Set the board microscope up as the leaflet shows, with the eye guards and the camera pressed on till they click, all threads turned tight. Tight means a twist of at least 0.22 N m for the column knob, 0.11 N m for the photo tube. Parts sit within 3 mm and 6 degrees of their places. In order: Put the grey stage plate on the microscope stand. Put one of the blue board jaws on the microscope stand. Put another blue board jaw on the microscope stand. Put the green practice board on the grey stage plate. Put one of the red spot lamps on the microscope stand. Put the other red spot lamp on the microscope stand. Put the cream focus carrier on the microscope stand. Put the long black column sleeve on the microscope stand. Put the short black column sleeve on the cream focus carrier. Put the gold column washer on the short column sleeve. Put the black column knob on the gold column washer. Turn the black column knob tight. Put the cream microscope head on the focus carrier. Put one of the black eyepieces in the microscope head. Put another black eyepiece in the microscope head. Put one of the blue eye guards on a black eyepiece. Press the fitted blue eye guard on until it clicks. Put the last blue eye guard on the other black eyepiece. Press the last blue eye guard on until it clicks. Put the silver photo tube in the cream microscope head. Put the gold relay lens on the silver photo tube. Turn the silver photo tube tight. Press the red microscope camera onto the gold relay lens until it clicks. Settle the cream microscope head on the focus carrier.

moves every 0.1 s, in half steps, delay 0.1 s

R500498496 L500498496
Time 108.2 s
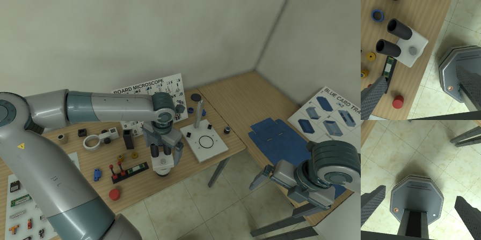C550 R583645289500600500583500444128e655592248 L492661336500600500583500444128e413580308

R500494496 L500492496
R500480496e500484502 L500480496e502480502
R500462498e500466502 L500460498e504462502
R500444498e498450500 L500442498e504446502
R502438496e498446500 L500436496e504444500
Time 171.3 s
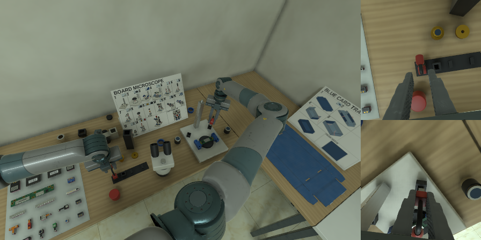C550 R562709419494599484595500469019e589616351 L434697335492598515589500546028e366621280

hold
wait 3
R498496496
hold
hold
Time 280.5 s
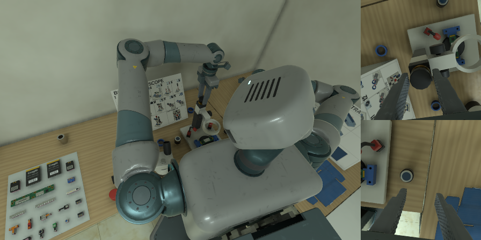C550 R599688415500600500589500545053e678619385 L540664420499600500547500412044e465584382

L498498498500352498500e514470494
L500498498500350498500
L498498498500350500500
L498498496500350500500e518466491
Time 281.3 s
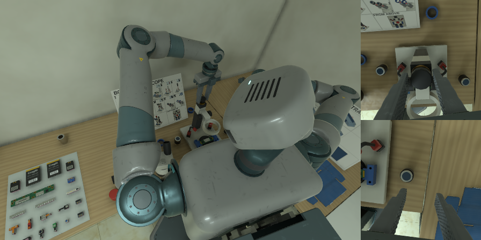C550 R599688415500600500589500545053e678619385 L540664420500600500578500562044e469573378

L500498496502350500500
L498496498500376498500e526468487
L498498498500424498500
L498498498500466500460
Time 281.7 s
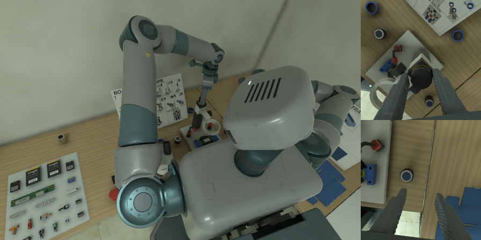C550 R599688415500600500589500545053e678619385 L540664419500600500505500600044e474564375

L498498498500490500460
L498498498500498500460
L498498496500500500490
L498498496500528500490
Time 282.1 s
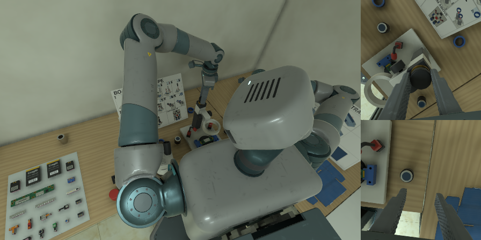C550 R599688415500600500589500545053e678619385 L540664420500600500500500600037e475564375

L498498496500572500490
L498498496500614500500e476540517
L498498496500636500500
L498498496500644500500e478546517
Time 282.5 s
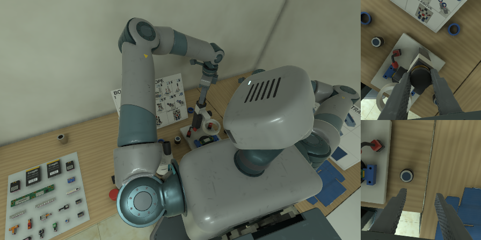C550 R599688415500600500589500545053e678619385 L540664420500600500543500590037e472567376

L498498496500646500500
L498498496500648500500e484548516
L498498496500648500500
L498498496500646500500e490538512
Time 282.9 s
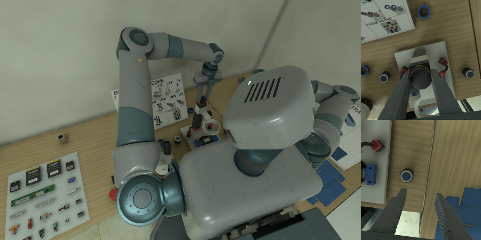C550 R599688415500600500589500545053e678619385 L540664420500600500596500527037e468574379

L498498496500646500500
L498498496500646500500
L498498496500646500500e494536510
L498498496500648502500
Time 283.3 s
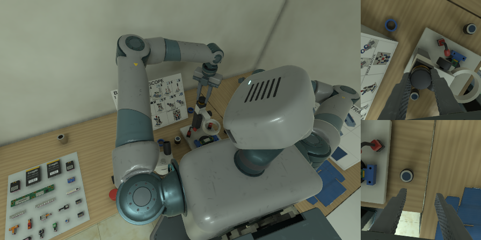C550 R599688415500600500589500545053e678619385 L540664420500600500583500444037e465581381

L500498496500648502500
L500498496500648502500e500532508
L500498496500646500500
L500498496500646500500
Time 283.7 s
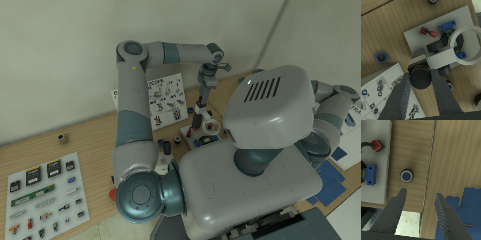C550 R599688415500600500589500545053e678619385 L540664420500600500511500401037e464586382

L500498496500646500500e500528506
L498498496500648500500
L498498496500648500500e500520504
L498498496500648500500
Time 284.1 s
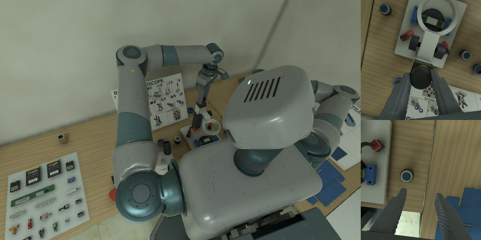C550 R599688415500600500589500545053e678619385 L540664420500600500432500427037e463590383

L498498496500646500500
L498498496500646500500e502520504
L498498496500646500500
L498498496500636500500
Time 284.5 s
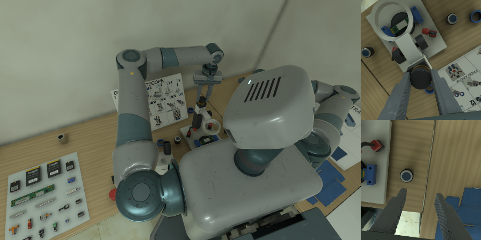C550 R599688415500600500589500545053e678619385 L540664420500600500401500515037e463595383

L498498496500618500500
L498498496500584500500
L498498496500548500500e506502502
hold
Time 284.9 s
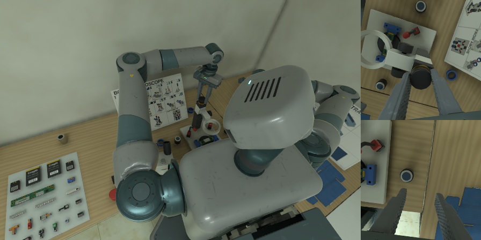C550 R599688415500600500589500545053e678619385 L540664420500600500422500563037e462597384

hold
hold
hold
L498498496500504500512
hold
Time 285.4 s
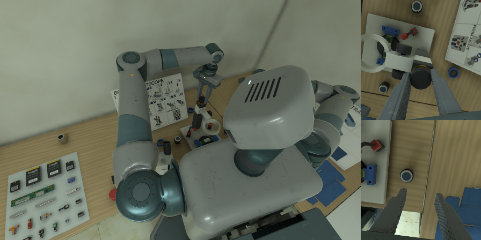C550 R599688415500600500589500545053e678619385 L540664420500600500425500566037e463596384

hold
hold
hold
hold
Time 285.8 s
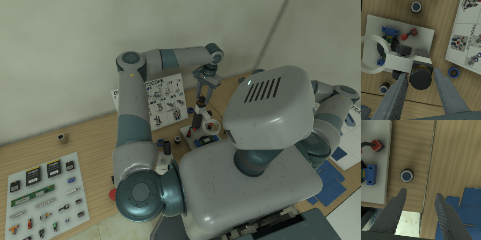C550 R599688415500600500589500545053e678619385 L540664420500600500426500567049e462596384

L500480496
L498464496
L494448496500498500500
L484446494500496500500
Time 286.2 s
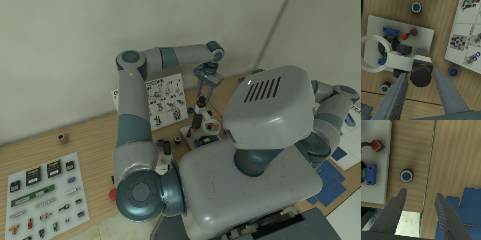C550 R599688415500600500589500545053e678619385 L540661420500600500426500567049e463595383

L464456491500488500500
L440474488500480500500
L409500483500468500500e419496476
L385522479500458500540
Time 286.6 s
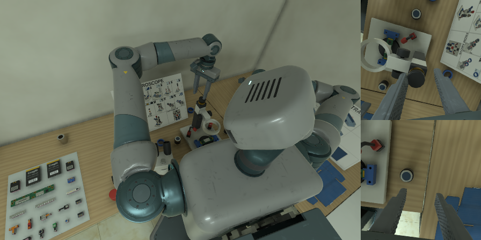C550 R600688415500600500589500545053e678619385 L534654419500600500421500561049e458591382

L369540476500452500540
L365552474500448500540
L365556476500446500529e388534451
L365558476500446500500e392532445
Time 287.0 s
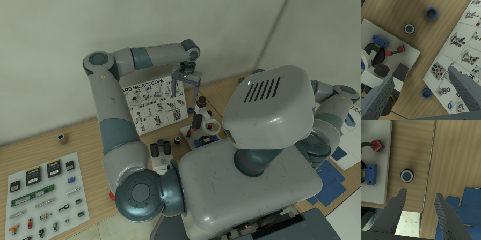C550 R599688415500600500589500545053e678619385 L512661415500600501407500537115e439594375

L365554476500446500500e396528439
L367550474498448500500
L381538478498458500500
L399528481500470502500
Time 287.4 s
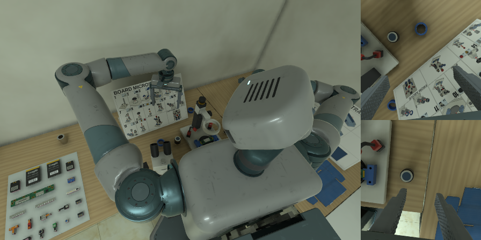C550 R599688415500600500589500545053e679619385 L489671412501600500400501506118e420599365

L425516484500482502500
L448508490
L470502493
hold
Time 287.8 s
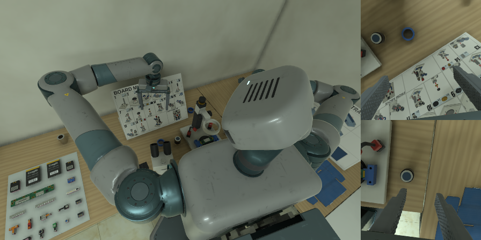C550 R599688415500600500589500545053e679619385 L477674410500600500400500495118e410602357

hold
hold
B499500500
B493499500
B482496500
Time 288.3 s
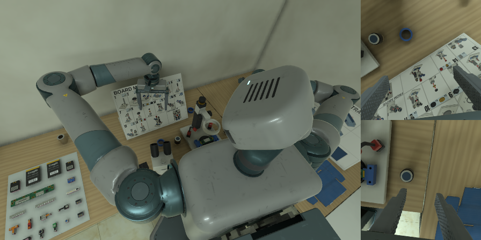C550 R599688415500600500589500545053e679619385 L476674409500600500400500495118e410602356

B470493500
B458491499
B448490499
B441488499
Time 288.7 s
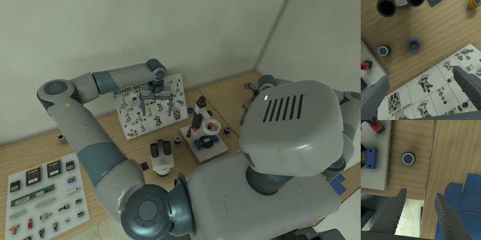C550 R606688402501600500589500545053e685619374 L483674397500600500400500495118e415602346

L498498498 B438487499
B437487499
B439488499
B444488499
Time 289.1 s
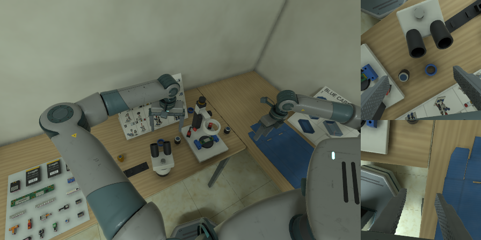C550 R620688378500600500590500544053e697619350 L496674372500600500400500495118e428602323

B451490499
B460492500
B471494500
B484496500
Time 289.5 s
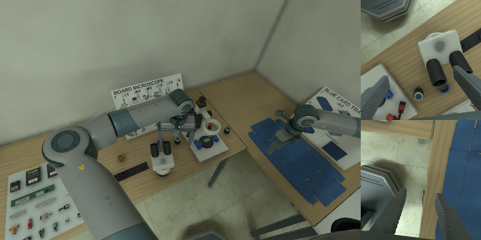C550 R630688359500600500590500544053e708619331 L506673354499600500400500495118e439602304

hold
hold
hold
hold
